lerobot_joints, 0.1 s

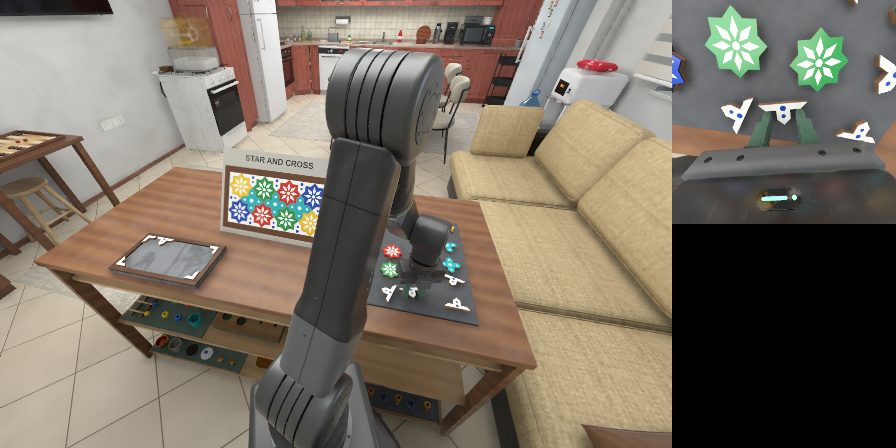R joints 45 32 107 0 41 -36, 284 -320 24, 0 0 -100, -17 -99 0, 34. Torso joints 342. Base. Camera -86 -20 633, 75 -16 -64, -21 -98 0
{"j1.pos": 45.4, "j2.pos": 32.1, "j3.pos": 107.1, "j4.pos": 0.0, "j5.pos": 40.7, "j6.pos": -35.8, "grip.pos": 31, "t1.pos": 342.0, "forward.pos": 0.0, "left.pos": 0.0, "turn_left.pos": 0.0}

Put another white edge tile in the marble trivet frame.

{"j1.pos": 45.3, "j2.pos": 32.3, "j3.pos": 107.1, "j4.pos": 0.0, "j5.pos": 40.4, "j6.pos": -35.8, "grip.pos": 31, "t1.pos": 342.1, "forward.pos": 0.0, "left.pos": 0.0, "turn_left.pos": 0.0}
